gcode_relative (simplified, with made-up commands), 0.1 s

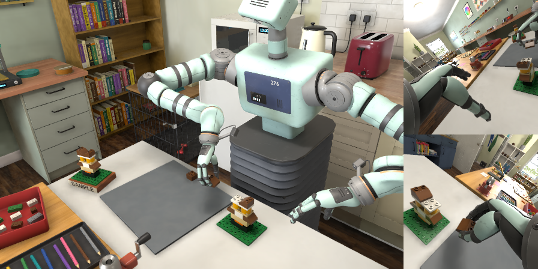R 438 19 128, -4 30 -95, 99 11 0, 27, tips 13 18 104, 17 57 105, 3 58 105. L 465 357 200, 10 -39 -91, -82 48 -30, 81, tips 13 10 103, 18 -89 104, 3 -90 105. Base. Camera 1036 581 739, -62 -62 -48, -69 72 -5

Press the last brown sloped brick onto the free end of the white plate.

T1 G91 G1 X-0.1 Y21.8 Z3.8 A0.4 B0.2 C-1.8 S12.7
